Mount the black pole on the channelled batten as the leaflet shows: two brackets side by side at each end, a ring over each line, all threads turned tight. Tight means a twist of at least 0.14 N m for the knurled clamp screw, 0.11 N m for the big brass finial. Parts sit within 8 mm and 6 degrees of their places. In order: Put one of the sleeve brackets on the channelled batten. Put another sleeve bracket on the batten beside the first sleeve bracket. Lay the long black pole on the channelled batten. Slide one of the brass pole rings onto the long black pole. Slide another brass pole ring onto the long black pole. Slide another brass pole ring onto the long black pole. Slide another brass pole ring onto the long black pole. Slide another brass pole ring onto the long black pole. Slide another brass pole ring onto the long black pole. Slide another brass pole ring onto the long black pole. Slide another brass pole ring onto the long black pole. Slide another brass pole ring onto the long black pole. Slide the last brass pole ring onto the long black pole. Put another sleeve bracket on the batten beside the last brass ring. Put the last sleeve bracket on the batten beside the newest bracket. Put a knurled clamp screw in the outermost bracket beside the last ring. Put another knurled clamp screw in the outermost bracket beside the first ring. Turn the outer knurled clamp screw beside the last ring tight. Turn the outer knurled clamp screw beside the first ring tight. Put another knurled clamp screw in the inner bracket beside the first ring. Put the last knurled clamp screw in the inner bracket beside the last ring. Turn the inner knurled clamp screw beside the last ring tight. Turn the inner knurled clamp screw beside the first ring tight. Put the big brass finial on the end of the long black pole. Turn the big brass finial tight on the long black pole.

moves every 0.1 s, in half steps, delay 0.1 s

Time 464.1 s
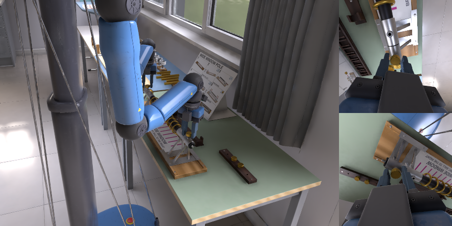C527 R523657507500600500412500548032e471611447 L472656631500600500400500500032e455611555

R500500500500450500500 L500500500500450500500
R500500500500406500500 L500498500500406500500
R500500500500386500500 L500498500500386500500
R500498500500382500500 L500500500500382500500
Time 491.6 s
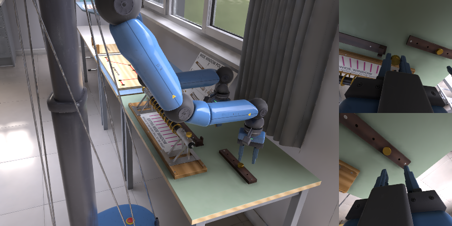C527 R580673492500600499595500470042e509598460 L554658543497600501565502424024e476609547

R496512546 L450486577504404499500
R498504522 L446490577504404499500
R498500507 L444492577506404498500
L439494575506404498500
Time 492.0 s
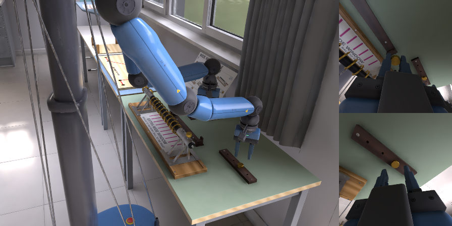C527 R579675499500600500595500470042e510597463 L542656560498600502599502486024e465611549

L436496574503404497500
L434496573501404497500
L430494574501404497500
L427494573501404497500
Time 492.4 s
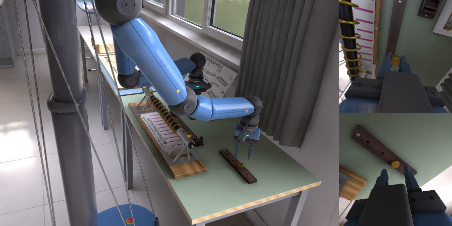C527 R579675499500600500595500470042e510597463 L528655576499600502583500556024e454611548

L425494572501404497500
L422494571502404499500
L420494570502404499500
L418494570502404499500
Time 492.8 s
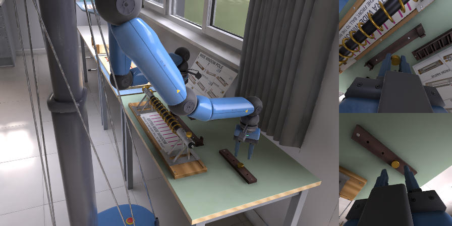C527 R579675499500600500595500470042e510597463 L510654592500600501524499597024e448611544

L416494571500404500500
L415492569500406500500
L418492566500410500500
L426492559500418500500
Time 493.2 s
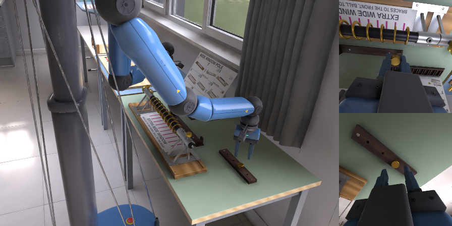C527 R579675499500600500595500470042e510597463 L492652606501600501454500589024e449611541

L434492551498430501500
L446494542498442501500
L457496534501454502500
L471496524501468502500
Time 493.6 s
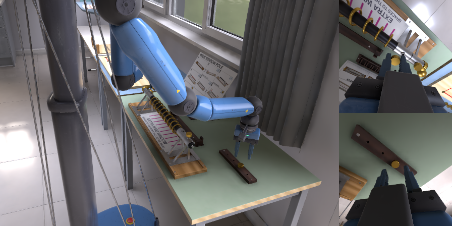C527 R579675499500600500595500470042e510597463 L480651616500600500419500559024e452611543

L480496516500480500500
L490498508500490500500
hold
hold
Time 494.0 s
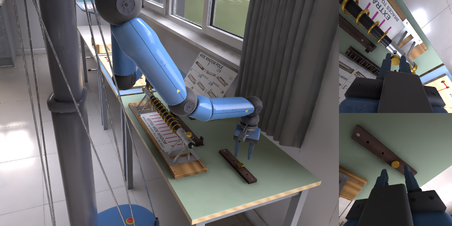C527 R579675499500600500595500470042e510597463 L477651618500600500414500551024e452611544

R500520500
R500540500
R500544500
R500538500
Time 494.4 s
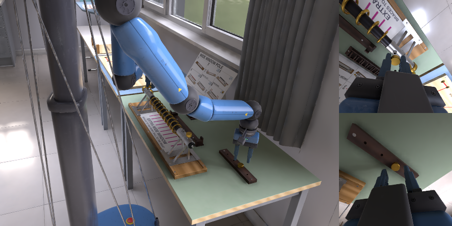C527 R579681499500600500595500470042e513595465 L477651618500600500414500551024e452611544

R499534498
R500528500
R498516501
hold
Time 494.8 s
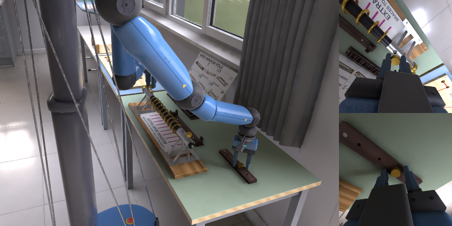C527 R579687499500600500595500470042e516592466 L477651618500600500414500551024e452611544

hold
R499500498500500500476
hold
hold
hold
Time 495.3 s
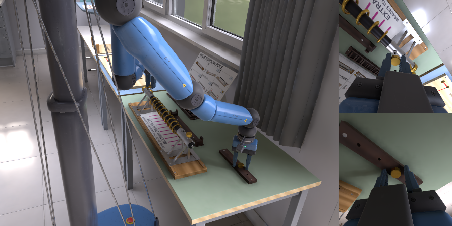C527 R579688499500600500595500470041e516592466 L477651618500600500414500551024e452611544

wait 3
R500498500500500500493
R500498500500500500504
hold
R500500500
hold
hold
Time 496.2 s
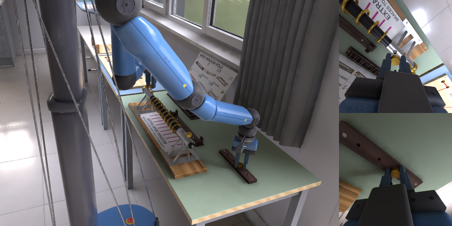C527 R579688499500600500595500470024e516592466 L477651618500600500414500551024e452611544

hold
R498474501500498500500
R497450503500494500500
R490444506500484500500
R481446512500470500500
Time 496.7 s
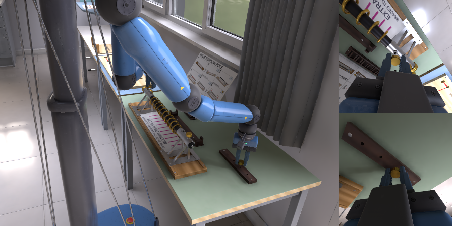C527 R579681499500600500596500473024e511596464 L477651618500600500414500551024e452611544

R469444520498452501500
R462440530498438501500
R452436538498422501500
R444434543498410501500
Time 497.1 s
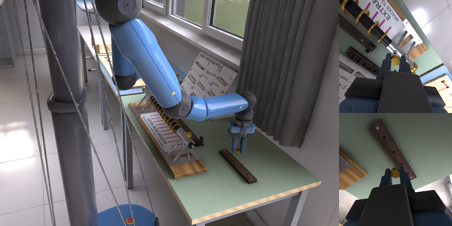C527 R572668504501600499599499513024e502601464 L477651618500600500414500551024e452611544

R437442543498406501500
R434450540500406500500
R431460537500404500500
R425468533498404501500
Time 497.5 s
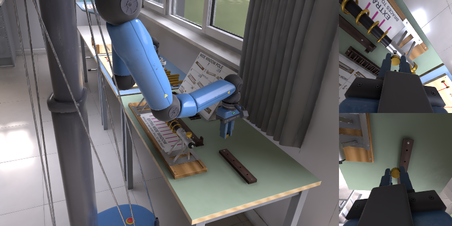C527 R558656513502600499567499575024e494604464 L477651618500600500414500551024e452611544

R421476528498406501500
R417480524498406501500
R415486518499406503500
R415492513500410504500
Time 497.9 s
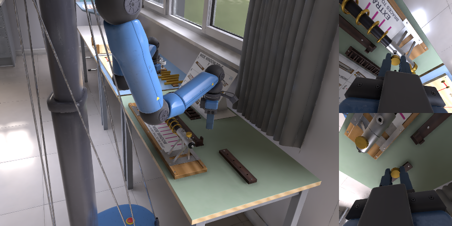C527 R540651519502600499501501600024e485607462 L477651618500600500414500551024e452611544

R421496507501420504500
R431498503501432502500
R442500501501444502500
R453502501501456502500
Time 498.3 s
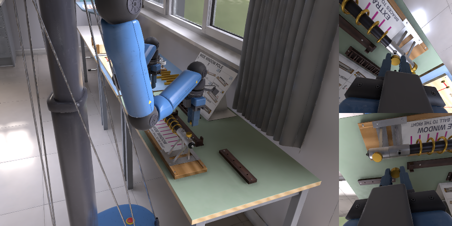C527 R524650521501600500446501584024e477609457 L477651618500600500414500551024e452611544

R466502500501468502500
R479500502498480501500
R489500500498490501500
hold
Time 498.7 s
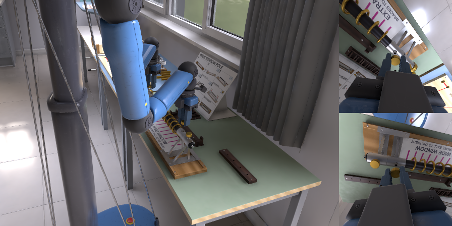C527 R517650521500600500429500571024e475610455 L477651618500600500414500551024e452611544

hold
hold
R503512501 L501510497
R503524501 L501520497
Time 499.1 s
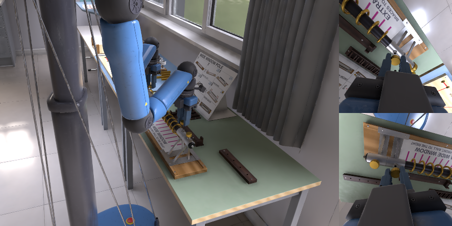C527 R517651521500600500429500570024e475610455 L477651618500600500414500551024e452611544

R502520499 L501520497
R500512500 L501512497
R500508500 L500508500
R500506500 L500506500
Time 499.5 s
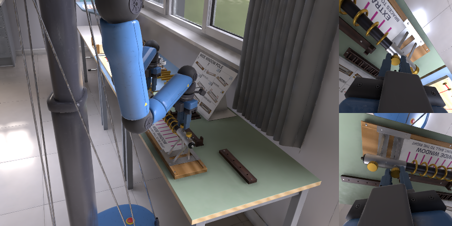C527 R518655521500600500429500570024e475610455 L477655617500600500414500551024e452611543

R500504500
hold
hold
hold
R500502500 L500502500
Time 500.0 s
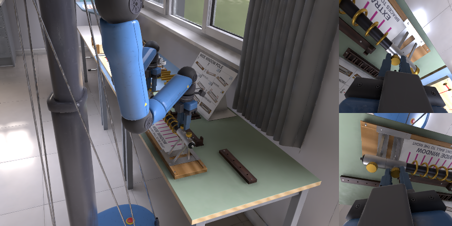C527 R518655521500600500429500570024e475610455 L477655617500600500414500551024e452611543

R500504500502508499500 L500506500500508500500
R500502500502546499500 L500504500500546500500
R500500500500588500500 L499502498500588500500
R500500500501606502500 L500502500500606500500
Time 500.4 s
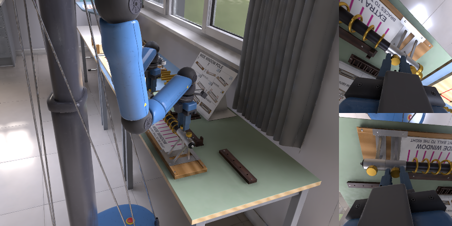C527 R518656521500600500457500590024e475610454 L477656617500600500436500577024e452611543

R500500500501610502500 L500502500500610500500
R500500500500612500500 L500502500499612498500
R500500500500610500500 L500502500499612498500
R500502500500610500500 L500502500500610500500
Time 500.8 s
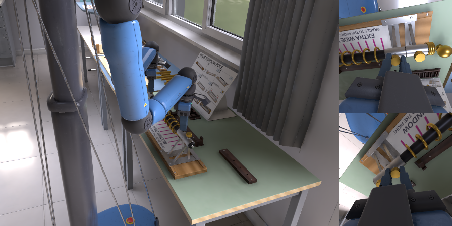C527 R518656521500600500538500593024e475610454 L477656617501600500515500599024e452611543

R501502502500612500500 L500502500500610500500
R501502502500612500500 L500502500500612500500
R501502502500610500500 L500502500500612500500
R501502502500610500500 L502502499500610500500
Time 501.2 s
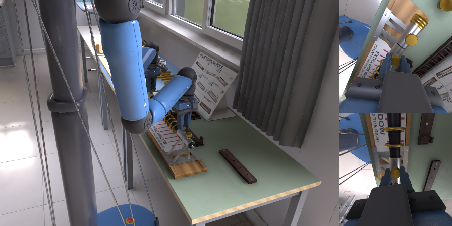C527 R517656520500600500594500534024e475610454 L477656617500600500583500555024e452611543

R501502502500612500500 L502502499500610500500
R503502501500612500500 L502502499500612500500
R503502501502610499500 L502502499500612500500
R503502501502610499500 L502502499499612498500
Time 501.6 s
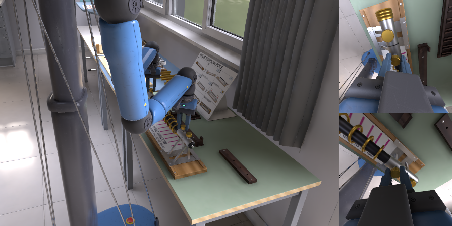C527 R517656520500600500588500453024e475610454 L478656617500600500597500475024e452611543

R503502501500612500500 L502502499499610498500
R503502501500612500500 L502502499500610500500
R503502501500610500500 L501502497500612500500
R503502501500610500500 L499502498500612500500
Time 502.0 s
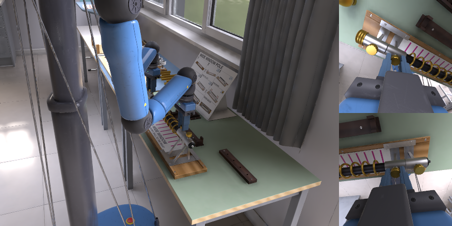C527 R517656521500600500524500403024e475610455 L478656617500600500546500411024e452611543

R502502499502612499500 L499502498500610500500
R502502499502612499500 L499502498500610500500
R503502501500612500500 L499502498500612500500
R502502499500610500500 L499502498500610500500
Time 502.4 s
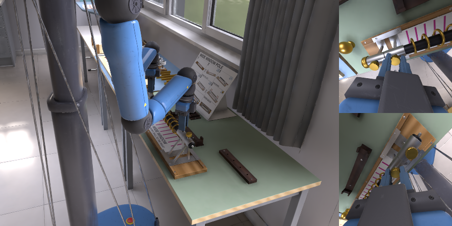C527 R517656521500600500443500418024e475610454 L478656617500600500465500406024e452611543

R502502499500610500500 L499502498500610500500
R502502499500610500500 L499502498500612500500
R502502499500612500500 L499502498500612500500
R502502499500612500500 L499502498500610500500
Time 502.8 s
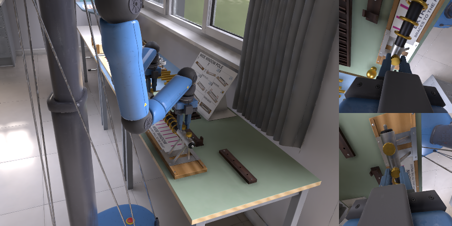C527 R517656521500600500401500487024e475610454 L478656617500600500407500464024e452611543

R500502500500604500510 L500502500499602498510
R500502500500564500508 L500502500499564498508
R500502500498522501500 L499502498500524500500
hold
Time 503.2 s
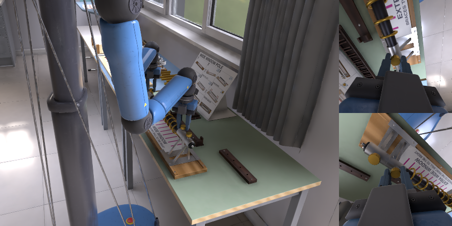C527 R517656521500600500407500536034e475610454 L477656617500600500401500512034e452611543

R500500500500492500500 L500500500500492500500
R500500500502450499500 L501500502500448500500
R500498500502406499500 L501498502500404500500
R499498498500386500500 L500498500500386500500
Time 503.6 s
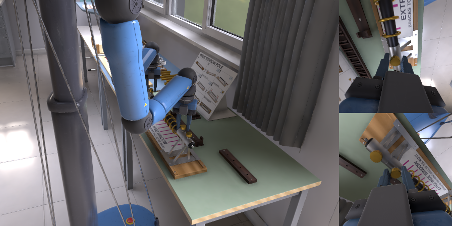C527 R517656521500600500400500500032e475610454 L478656617500600500403500476032e452611543

R499500498500380500500 L500498500500382500500
R500500500500380500500 L500500500500380500500
R500500500500380500500 L500500500500380500500
R500500500500382500500 L499500498500382500500
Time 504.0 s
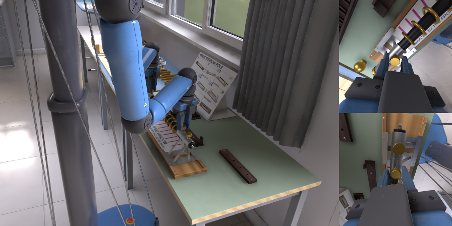C527 R517656521500600500438500422032e475610454 L478656617500600500459500409032e452611543

R500500500500382500500 L500498500500382500500
R500500500500380500500 L500498500500380500500
R500500500500380500500 L500500500498380501500
R500498500500382500500 L500500500498382501500
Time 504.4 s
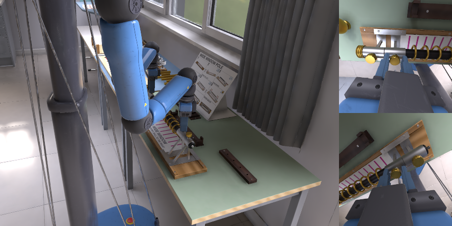C527 R517656521500600500523500403032e475610454 L478656617500600500546500411032e452611543

R500498500500382500500 L500498500500382500500
R500500500500380500500 L500498500500380500500
R500500500500380500500 L500500500500380500500
R500500500502382499500 L500500500500382500500
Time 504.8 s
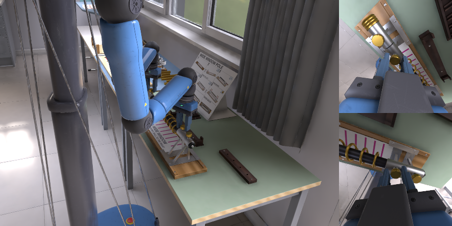C527 R518656521500600500591500458032e475610455 L478656617500600500598500481032e452611543

R500500500502382499500 L500500500500382500500
R500500500500380500500 L500498500500380500500
R500500500500380500500 L500498500500380500500
R500500500500382500500 L500500500500382500500
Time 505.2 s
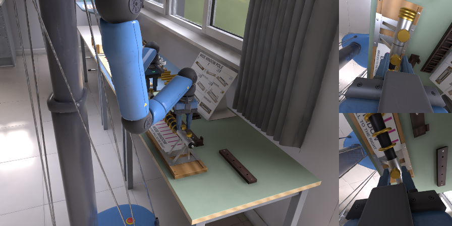C527 R518656521499600500590500544032e475610454 L478656617500600500576500565032e452611543

R500500500499382498500 L500500500500382500500
R500498500499380498500 L500498500500380500500
R497498499500388500486 L500498500500388500486
R500500500500432500500 L499500498500432500500
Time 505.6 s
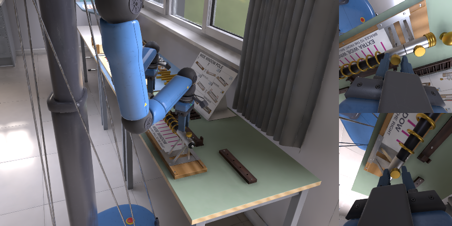C527 R517656521500600500523500597032e475610454 L478656617500600500499500600032e452611543

R500500500500476500500 L499500498500476500500
hold
hold
R500500500500502500492 L500500500
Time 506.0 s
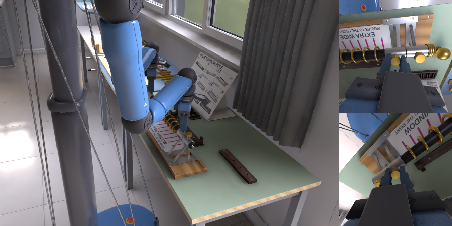C527 R517656521500600500513500599024e475610454 L478656617500600500488500599024e452611543

hold
L500500500500500500493
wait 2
R500500500500550500500 L500500500500550500500
R500500500500600500500 L500500500500600500500
